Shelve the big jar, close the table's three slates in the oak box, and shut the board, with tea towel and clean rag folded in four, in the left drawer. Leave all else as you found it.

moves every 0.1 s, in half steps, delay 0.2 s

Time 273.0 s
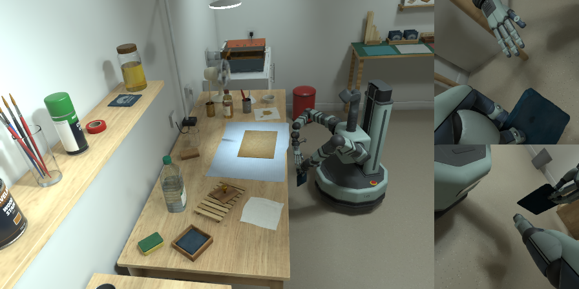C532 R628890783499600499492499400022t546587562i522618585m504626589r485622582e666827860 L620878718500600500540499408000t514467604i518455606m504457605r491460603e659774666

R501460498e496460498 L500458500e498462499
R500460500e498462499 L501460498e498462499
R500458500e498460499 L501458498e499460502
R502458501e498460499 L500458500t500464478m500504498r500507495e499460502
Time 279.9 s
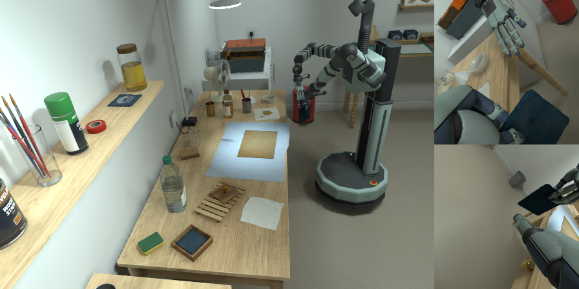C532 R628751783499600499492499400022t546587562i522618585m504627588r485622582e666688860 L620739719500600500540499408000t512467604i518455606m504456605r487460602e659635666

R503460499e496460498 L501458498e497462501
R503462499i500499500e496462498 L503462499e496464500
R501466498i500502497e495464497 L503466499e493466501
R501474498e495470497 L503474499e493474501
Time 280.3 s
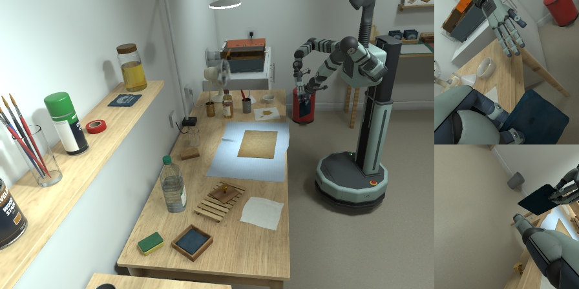C532 R628743783499600499492499400022t546587562i522618585m504627588r485622582e666679860 L620730719500600500540499408000t512467604i518456606m504456605r488460602e659626666

R503484499e496482498 L501484498e496484500
R503492499 L501492498e497494501
hold
L503496499
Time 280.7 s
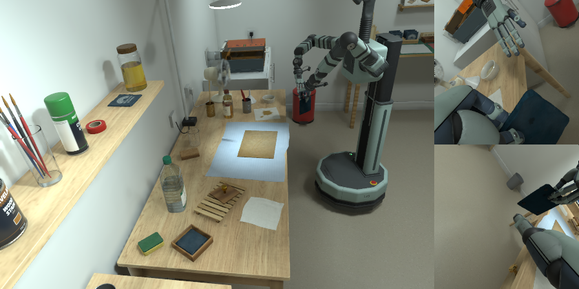C532 R628739783499600499492499400022t546587562i522618585m504627588r485622582e666675860 L620727719500600500540499408000t512467604i518456606m504456605r488460602e658622666

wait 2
Lt499465479r504511494
B501502500
B503505500
Ri500499500 B505509500
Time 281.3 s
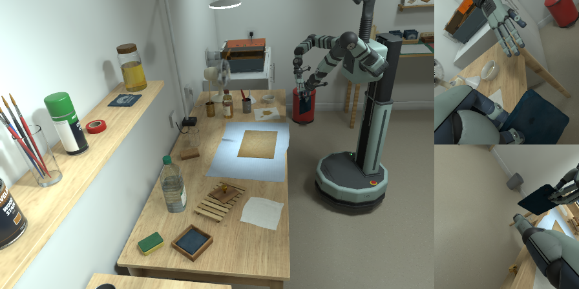C532 R628739783499600499492499400022t546587562i522618585m504627588r485622582e666675860 L620727719500600499540499408000t512467604i518456606m504456605r489460602e658622666

Ri500502497 B508513500
B510518500
B512521500
B514525500
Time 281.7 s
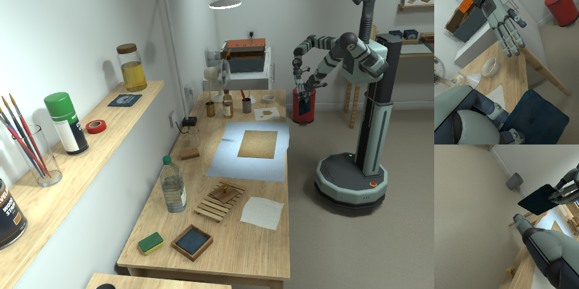C532 R625739777499600499492499400022t546587562i522617586m504627588r485622582e663675854 L617727713500600499540499408000t512468604i518456606m504457605r489460602e655622660

B516528500
B518532500
B520535500
B522539500
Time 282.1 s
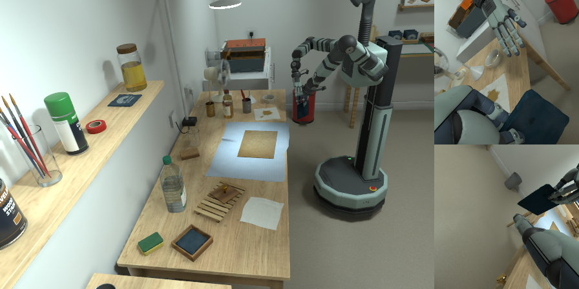C532 R619739764499600499492499400022t546587562i522618585m504627588r485622582e657675842 L611727700500600499540499408000t512468604i518456606m504457605r489460602e649622647

L502498496 B524542500
B525545500
B527548500
B529550500
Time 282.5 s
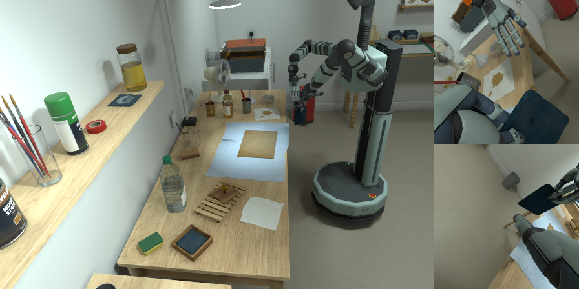C532 R610739745499600499492499400022t546587562i522618585m504627588r485622582e648675823 L602727681500600499540499408000t512468604i518456606m504457605r489460602e641622628

B530553500
B531555500
B532557499
Ri500499500 B533559499
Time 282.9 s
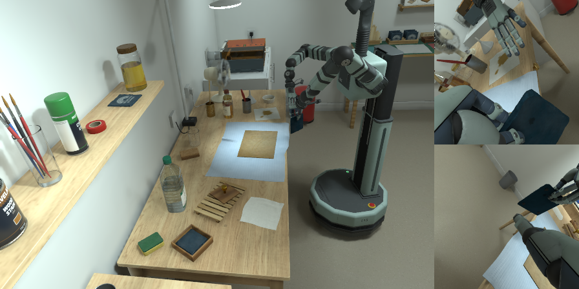C532 R599739721499600499492499400023t546587562i522618585m504627588r485622582e637675799 L591727657500600499540499408000t512468604i518456606m504457605r489460602e630622604

Ri500502497 B534560500
B535562500
B536563500
B537564500
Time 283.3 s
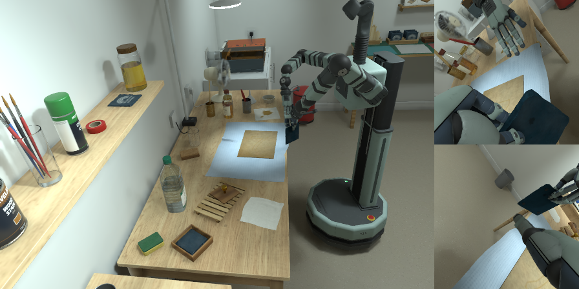C532 R587739694499600499492499400022t546587562i522617586m504627588r485622582e625675771 L579727630500600500539499408000t512468604i518456606m504457605r489460602e617622577

B537565500
B537565500
B537565500
B537565500
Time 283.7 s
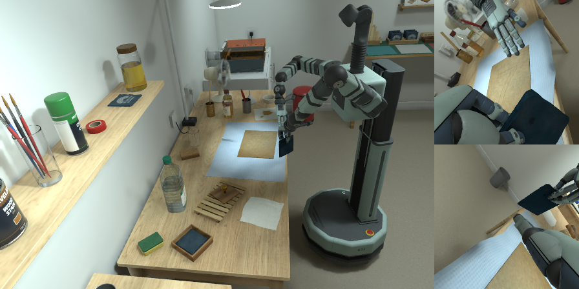C532 R573739664499600499492499400023t546587562i522618585m504627588r485622582e611675742 L565727600500600500539499408000t512468604i518456606m504457605r489460602e603622547

B536565500
B536564500
Lt500465478m500502499r503511493 B536564499
B536563499
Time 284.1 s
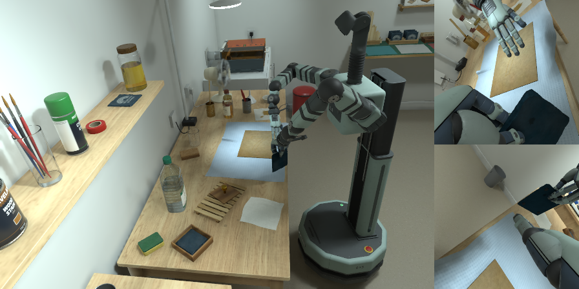C532 R559739635499600499492499400023t546587562i522618585m504628588r485622582e598675712 L551727570500600500539499408000t512468604i518456606m504457605r489460602e590622518

B535561500
B534559500
Rm500501498 B533558500
B532556500
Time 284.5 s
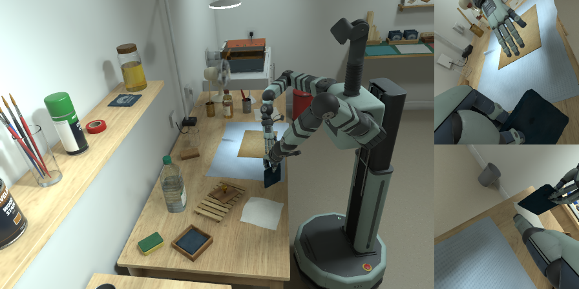C532 R546739606499600499492499400023t546587562i522618585m504628587r485622582e585675684 L538727542500600500539500408000t513468604i518456606m504457605r490461602e576622490

R503498499i500499500m500502497 B530554500
Ri501502497m500502497 B529551500
B528549500
B526546500
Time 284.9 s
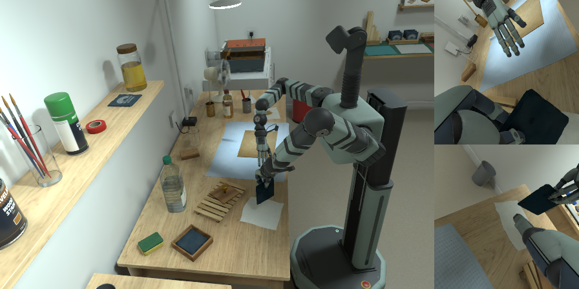C532 R535739582499600499492499400022t546587562i522617586m504627589r485622582e573675659 L527727517500600500539500408000t513468604i518456606m504457605r490461602e565622465

Ri500503496 B524543500
B523540500
B521537500
Lt500465479r502510494 B519534500
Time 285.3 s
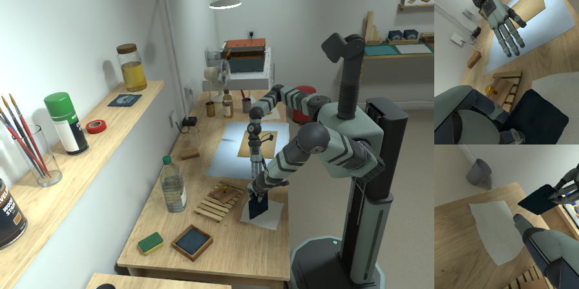C532 R526739562499600499492499400022t546587562i522618585m504626589r485622582e564675639 L517727497500600500539500408000t513468604i518456606m504457605r490461602e555622445

B517530500
B515527499
B513523499
Lr501509494 B511519500
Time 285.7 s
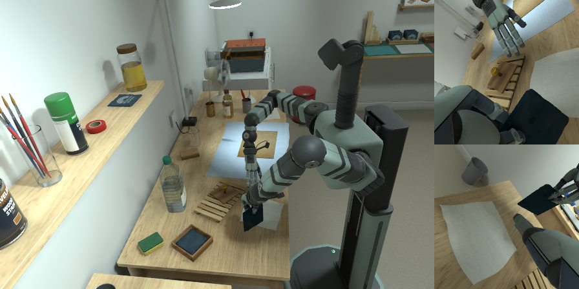C532 R519739547499600499492499400022t546587562i522618585m504626589r485622582e557675625 L511727483500600500539500408000t513468604i518456606m504457605r491461602e549622431

B509515501
B506511500
Lr500507494 B504507500
hold
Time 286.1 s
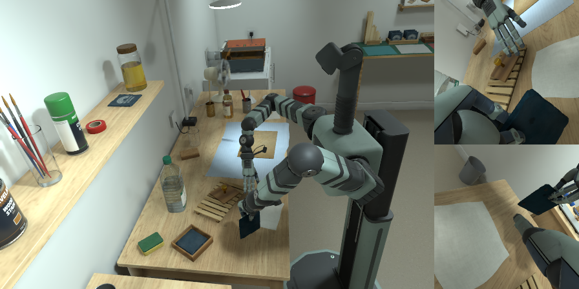C532 R515739540499600499492499400022t546587562i522618585m504626589r485622582e554675618 L507727476500600500539500408000t513468604i518456606m504457605r492460601e546622424

Ri500499500
Ri500502497 Lr499505495
hold
hold
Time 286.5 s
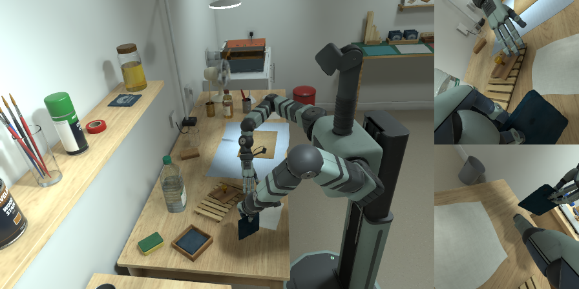C532 R515739540499600499492499400021t546587562i522617586m504626589r485622582e554675617 L507726476500600500539499408000t513467604i518456606m504456605r492459600e545622423

Lr499505497
hold
hold
L499498497500492500500
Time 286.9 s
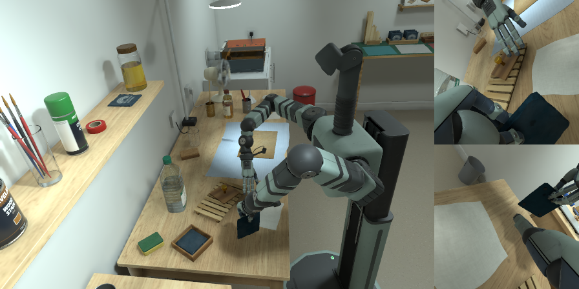C532 R515739540499600499492499400022t546587562i522618585m504627589r485622582e554675617 L507727476500600500539499408000t512467604i518456606m504455606r490457600e545622423

L495496496500484500500
L491496496500474500500
L489496495500466500500
L489496495499464502500
